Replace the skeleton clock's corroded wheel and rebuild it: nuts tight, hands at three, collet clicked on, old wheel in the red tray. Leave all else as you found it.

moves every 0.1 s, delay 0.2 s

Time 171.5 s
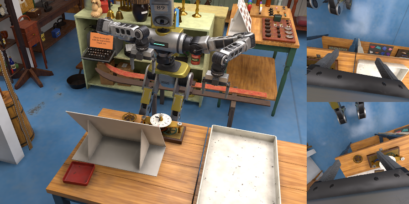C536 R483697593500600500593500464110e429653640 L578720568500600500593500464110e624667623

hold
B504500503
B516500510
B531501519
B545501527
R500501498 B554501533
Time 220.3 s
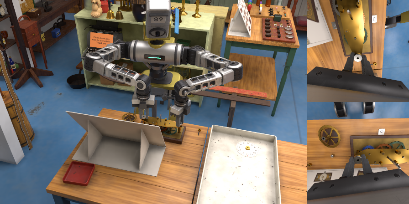C536 R485739545500600500599500516022e421676577 L531739532500600500541500591022e596680563

hold
L500500500500498500500
R500500501500499500500
hold
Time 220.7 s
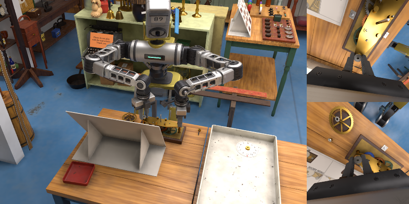C536 R485739545500600500585500553022e421677576 L531739532500600500502500600022e596678563

hold
R500500501500500500510 L500500500500500500510
hold
hold
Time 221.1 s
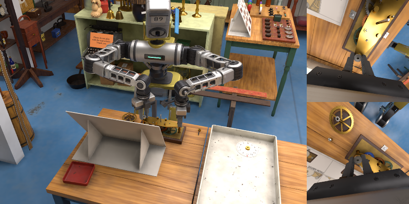C536 R485739545500600500584500554027e420677576 L531739532500600500502500600022e596679563

hold
R500500500500504500500 L500500500500504500500
R500500500500525500500 L500500500500525500500
R500500500500547500500e501494501 L500500500500547500500
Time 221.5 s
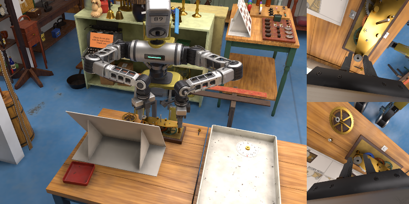C536 R485739545500600500585500553032e420677576 L531739532500600500502500600032e596679563

R500500500500558500500 L500500500500558500500
R500499500500560500500 L500500500500560500500e501503500
R500500500500560499500 L500500500500560500500
R500500500500560499500e502491502 L500500500500560500500e500501499
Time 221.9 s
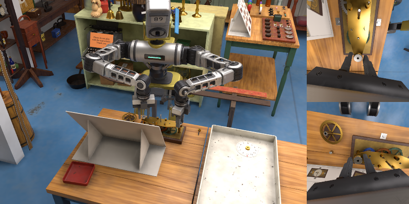C536 R485739545500600500599500487032e421674577 L531739532500600500565500576032e596680563

R500500500500560500500 L500500500500560500500
R500500500500560500500 L500500500500560500500
R500500500500560500500 L500500500500560500500e500501500
R500500500500560500500e503490502 L500500500500560500500
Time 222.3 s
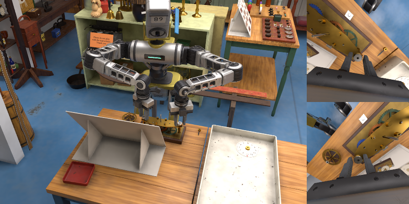C536 R485739545500600500553500415032e422671577 L531739532500600500600500497032e596682563

R500499500500560500500 L500500500500560500500
R500500500500560500500 L500500500500560500500
R500500500500560500500e504488503 L500500500500560500500
R500500500500560500500 L500500500500560500500
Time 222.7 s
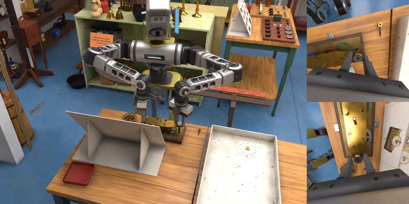C536 R485739545500600500467500406032e423667578 L531739532500600500561500420032e596682563

R500500500500560500500 L500500500500560500500e500500500
R500500500500560500500 L500500500500560500500
R500500500500560500500 L499500500500561500500
R500500500500560500500e508486504 L500500500500561500500e500501500
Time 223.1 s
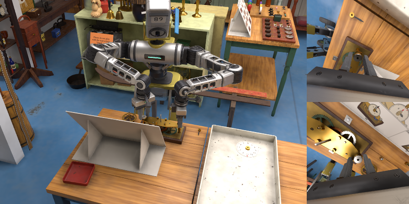C536 R485739545500600500406500467032e426662579 L531739532500600500476500403032e596683563

R500500500500560500500 L500500500500560500500
R500499500500558500500 L500500500499558500500
R500500500500549500500 L500501500500549500500
R500500500500537500468 L500500500500536500468e500499500
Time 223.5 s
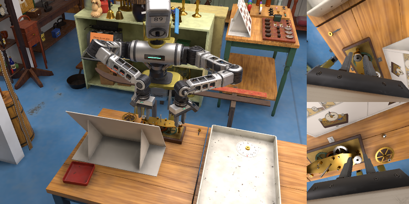C536 R485739545500600500415500553032e429656581 L531739532500600500409500458032e596684563

R500500500500520500500 L500500500500520500500
hold
R499500501500501500500
R499500501500496500500 L500500500500496500500
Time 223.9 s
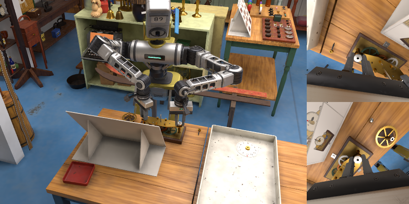C536 R485739545500600500446500584023e431654582 L531739532500600500400500502023e596684563

R499500501500476500500 L500500500500476500500
R499500501500454500500 L500499500500455500500
R499500501500444500500 L500499500500445500500e499496500
R499500501500442500500 L500499500500443500500
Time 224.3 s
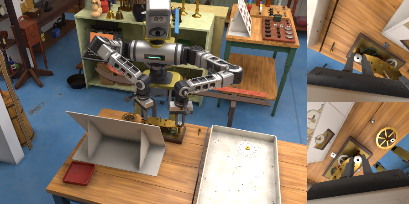C536 R485739545500600500435500576022e430655581 L531739532500600500401500487022e596684563

R500500501500441500500 L500500500500442500500
R500500500500441500500e495510497 L500499500500442500500
R500500500500442500500 L500499500500442500500
R500500500500442500500 L499499500500442500500e499495500
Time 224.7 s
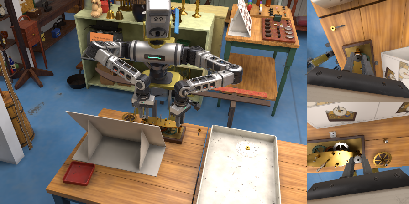C536 R485739545500600500400500492022e426662579 L531739532500600500452500412022e596684563

R500500501500442500500 L499499500500442500500
R500500501500442500500 L499500500500443500500
R500500501500442500500 L500500500500443500500e499497500
R501500501500443500500 L500499500500442500500
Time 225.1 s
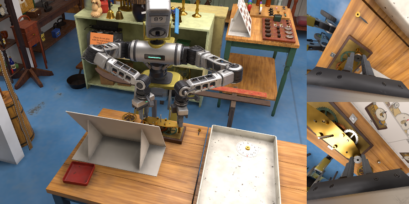C536 R485739545500600500441500419022e423667578 L531739532500600500535500406022e596682563

R501500501500443500500 L500499500500442500500
R501500501500442500500e497507499 L500499500500442500500
R501500501500442500500 L500499500500442500500
R500500501500442500500 L500500500500443500500e499496500
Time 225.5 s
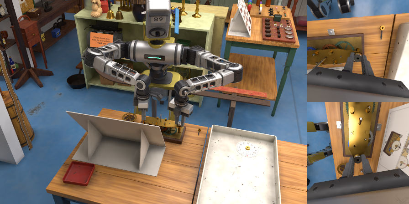C536 R485739545500600500522500402022e422671577 L531739532500600500594500465022e596682563

R500500501500442500500 L500500500500443500500
R500500502500442500500 L500500500500442500500
R500500501500442500500e498505500 L500500500500442500500e499496500
R500500501501443500500 L500500500500442500500
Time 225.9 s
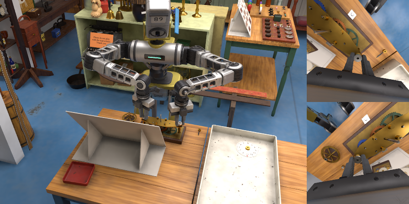C536 R485739545500600500583500444022e421673577 L531739532500600500592500538022e596681563

R500500501501443500500 L500499500500443500500
R500500501500446500500 L500499500500447500500e499496500
R500498501500466500500 L500498500500466500500
R500497501 L500497500
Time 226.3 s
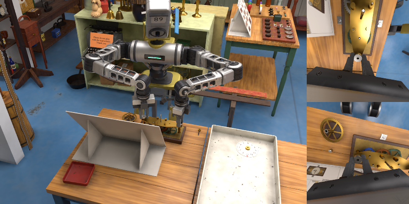C536 R485739545500600500594500535022e420677577 L531739532500600500522500598022e596679563

L500498500500498500500
R500499501500500501500
hold
hold
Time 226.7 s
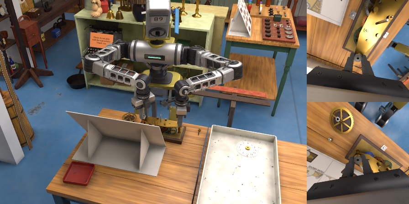C536 R485739545500600500585500553022e420677576 L531738532500600500502500600022e596678563

R500494501 L500494500
R500487501 L500487500
R500479501 L500480501
R499476500500502500500 L500477500500502500500
